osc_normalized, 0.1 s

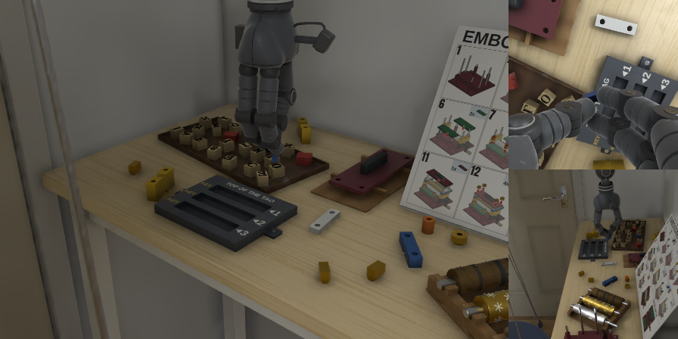R 593 -156 106, 0 0 -100, -99 14 1, 0, tips 0 -9 176, 15 13 179, -15 5 176. Base. Camera -155 -378 423, 86 28 -43, 31 -95 -2

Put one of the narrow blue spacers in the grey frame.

[-0.062, 0.005, 0.016, -0.006, -0.003, -0.164, 0.99, 0.000, 0.000, 0.000, 0.000, 0.000, 0.000, 0.000, 0.000, 0.000, 0.000, 0.000, 0.000]
